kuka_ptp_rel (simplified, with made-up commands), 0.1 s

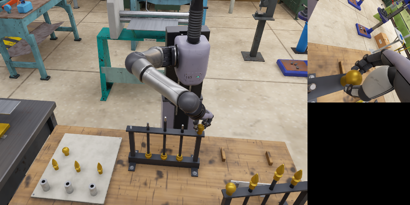R joints 115 31 65 78 150 80 94, 482 -40 228, 0 -1 -100, -52 86 -1, 24, tips 12 19 104, 20 55 105, 5 56 105, -9 36 47. Torso joints 829. Base. Camera 1177 -276 906, -79 6 -61, 7 100 0

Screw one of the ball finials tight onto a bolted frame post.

PTP_REL {A1 4.55, A2 1.68, A3 -4.18, A4 5.79, A5 -3.03, A6 -8.72, A7 12.21}
GRIP(9.2)
